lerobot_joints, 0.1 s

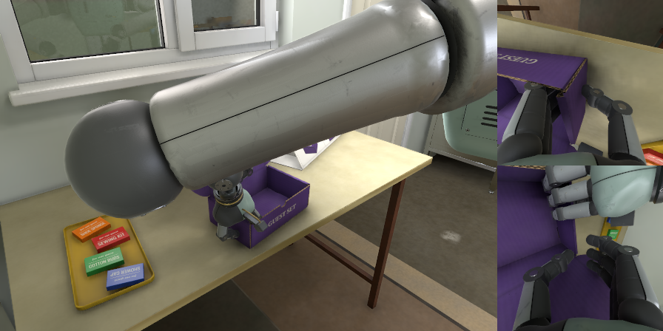R joints 80 18 -101 91 -38 -5 70, 542 132 138, 13 60 -79, 0 80 61, 19, tips 0 -19 144, 23 18 146, 0 18 146, -23 17 146. L joints 65 54 -95 109 -45 -16 36, 480 168 37, 19 -35 -92, 15 93 -32, 3, tips 0 10 142, 23 -13 145, 0 -11 145, -23 -11 145. Torso joints 767. Base. Camera 35 621 544, 59 -66 -46, -75 -66 -2
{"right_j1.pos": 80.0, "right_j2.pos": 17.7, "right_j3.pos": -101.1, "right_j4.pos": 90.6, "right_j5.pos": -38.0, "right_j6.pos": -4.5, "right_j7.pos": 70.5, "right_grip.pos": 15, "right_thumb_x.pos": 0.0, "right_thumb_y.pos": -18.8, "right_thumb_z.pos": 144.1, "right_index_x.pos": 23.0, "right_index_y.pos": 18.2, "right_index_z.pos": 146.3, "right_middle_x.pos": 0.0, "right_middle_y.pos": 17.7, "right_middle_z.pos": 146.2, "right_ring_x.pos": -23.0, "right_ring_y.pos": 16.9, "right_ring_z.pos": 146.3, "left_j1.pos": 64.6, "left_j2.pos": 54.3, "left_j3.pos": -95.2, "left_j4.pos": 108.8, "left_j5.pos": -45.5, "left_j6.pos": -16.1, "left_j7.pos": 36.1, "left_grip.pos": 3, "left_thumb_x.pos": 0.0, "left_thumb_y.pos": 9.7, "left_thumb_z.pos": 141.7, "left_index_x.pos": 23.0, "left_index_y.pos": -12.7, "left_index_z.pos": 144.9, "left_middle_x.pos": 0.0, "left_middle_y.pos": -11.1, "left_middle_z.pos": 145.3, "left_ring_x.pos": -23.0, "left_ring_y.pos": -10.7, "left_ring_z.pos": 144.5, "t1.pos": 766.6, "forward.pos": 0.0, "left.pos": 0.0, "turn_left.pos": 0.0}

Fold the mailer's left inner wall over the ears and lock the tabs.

{"right_j1.pos": 77.5, "right_j2.pos": 13.1, "right_j3.pos": -100.3, "right_j4.pos": 84.2, "right_j5.pos": -35.2, "right_j6.pos": -2.1, "right_j7.pos": 68.9, "right_grip.pos": 16, "right_thumb_x.pos": 0.0, "right_thumb_y.pos": -20.1, "right_thumb_z.pos": 145.4, "right_index_x.pos": 23.0, "right_index_y.pos": 18.3, "right_index_z.pos": 146.3, "right_middle_x.pos": 0.0, "right_middle_y.pos": 17.8, "right_middle_z.pos": 146.3, "right_ring_x.pos": -23.0, "right_ring_y.pos": 17.9, "right_ring_z.pos": 146.3, "left_j1.pos": 64.3, "left_j2.pos": 54.4, "left_j3.pos": -95.3, "left_j4.pos": 108.7, "left_j5.pos": -44.9, "left_j6.pos": -16.4, "left_j7.pos": 35.6, "left_grip.pos": 0, "left_thumb_x.pos": 0.0, "left_thumb_y.pos": -7.3, "left_thumb_z.pos": 133.2, "left_index_x.pos": 23.0, "left_index_y.pos": -5.1, "left_index_z.pos": 142.2, "left_middle_x.pos": 0.0, "left_middle_y.pos": 3.2, "left_middle_z.pos": 139.0, "left_ring_x.pos": -23.0, "left_ring_y.pos": 3.2, "left_ring_z.pos": 138.3, "t1.pos": 766.8, "forward.pos": 0.0, "left.pos": 0.1, "turn_left.pos": 0.0}
